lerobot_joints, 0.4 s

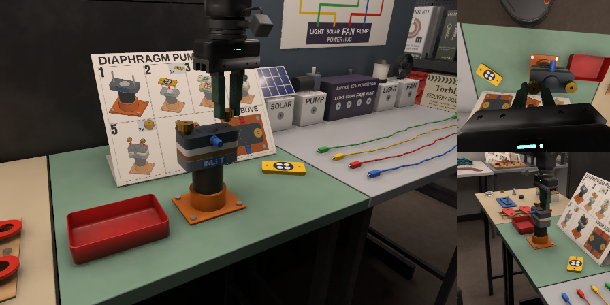R joints -70 36 66 0 78 -167, 312 502 188, 0 0 -100, -84 55 0, 25. Torso joints 430. Camera -204 329 340, 87 29 -40, 32 -95 1
{"j1.pos": -69.9, "j2.pos": 36.4, "j3.pos": 65.6, "j4.pos": 0.2, "j5.pos": 78.1, "j6.pos": -167.1, "grip.pos": 23, "t1.pos": 430.2}

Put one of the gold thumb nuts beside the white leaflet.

{"j1.pos": -69.9, "j2.pos": 36.0, "j3.pos": 64.7, "j4.pos": 0.2, "j5.pos": 79.3, "j6.pos": -167.0, "grip.pos": 0, "t1.pos": 430.2}
